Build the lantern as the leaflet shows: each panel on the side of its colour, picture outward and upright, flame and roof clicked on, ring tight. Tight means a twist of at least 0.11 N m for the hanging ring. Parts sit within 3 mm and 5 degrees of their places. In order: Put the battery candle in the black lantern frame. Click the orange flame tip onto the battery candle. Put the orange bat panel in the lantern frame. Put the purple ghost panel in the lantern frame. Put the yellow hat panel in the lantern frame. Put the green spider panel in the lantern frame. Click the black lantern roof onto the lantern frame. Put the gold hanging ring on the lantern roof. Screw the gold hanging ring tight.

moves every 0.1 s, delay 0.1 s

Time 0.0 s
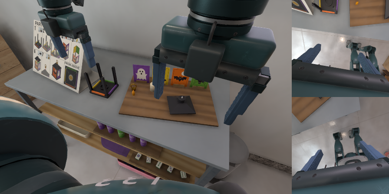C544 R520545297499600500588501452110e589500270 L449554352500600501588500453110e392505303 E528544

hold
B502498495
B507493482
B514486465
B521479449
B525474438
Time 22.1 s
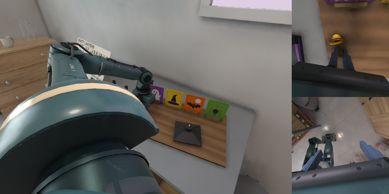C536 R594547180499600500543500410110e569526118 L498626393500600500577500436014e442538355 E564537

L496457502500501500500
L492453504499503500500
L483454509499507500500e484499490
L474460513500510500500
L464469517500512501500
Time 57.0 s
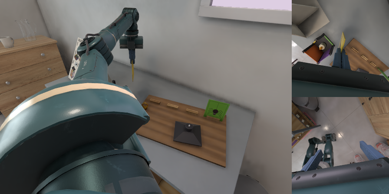C536 R594547180499600500543500410110e569526118 L482574433500600501600500497001e461537362 E564537

L466493485500519500500
L466492484500518500500
Re500499500 L465492483500518500500e471505486
L465493483499519500500
L466494484499519500500
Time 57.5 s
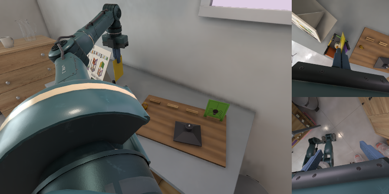C536 R594547180499600500543500410110e569526118 L463570425500600502593500464001e443538355 E564537

L467496484500517500500
L475507488500513500500
L484517492499509500500
L493515497
hold
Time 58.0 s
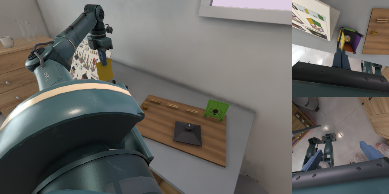C536 R594547180499600500543500410110e569526118 L449572418501600501580500440001e432540348 E564537

hold
hold
hold
L501504501
L502507502
hold
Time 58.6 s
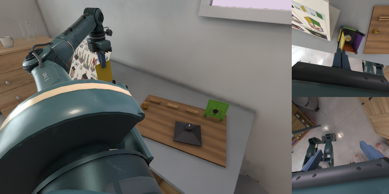C536 R594547180499600500543500410110e569526118 L449574418501600501579500439001e432540348 E564537

hold
hold
L500500500
L500501501
L500504501
L500506500
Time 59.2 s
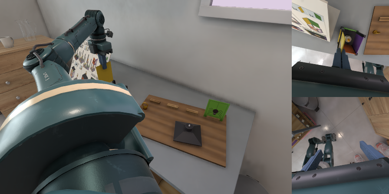C536 R594547180499600500543500410110e569526118 L449575419501600501579500439001e432540348 E564537

hold
hold
hold
L500500500
L500497500
L500497500
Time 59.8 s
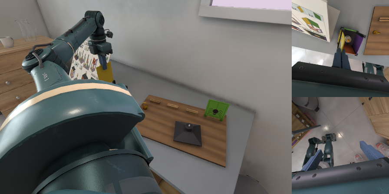C536 R594547180499600500543500410110e569526118 L449576418501600501579500439001e431541347 E564537

hold
L500499500
hold
hold
hold
L500502500
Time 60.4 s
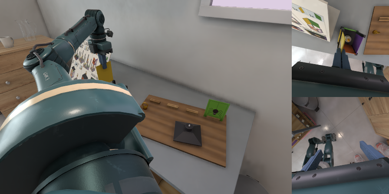C536 R594547180499600500543500410110e569526118 L449575418501600501579500439001e432540348 E564537

L500504500
L499506500
hold
hold
hold
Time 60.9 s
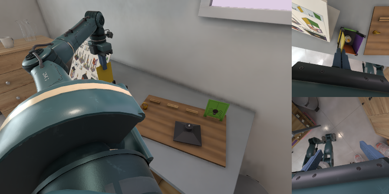C536 R594547180499600500543500410110e569526118 L449576419502600502579500439001e431541348 E564537

L500500500
L500497500
L500496500
hold
hold
hold
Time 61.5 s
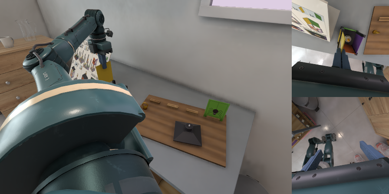C536 R594547180499600500543500410110e569526118 L449575418501600501579500439001e432540348 E564537

L500501500
L500502500
L500504500
L500506500
hold
hold
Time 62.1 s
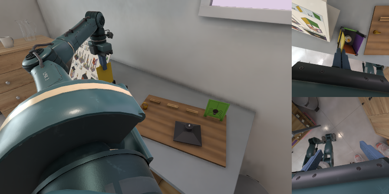C536 R594547180499600500543500410110e569526118 L449577418501600501579500439001e431540347 E564537

L500500500
hold
L500502500
L500512500
L500523500e496505495
L499531500e496508496
L499533500
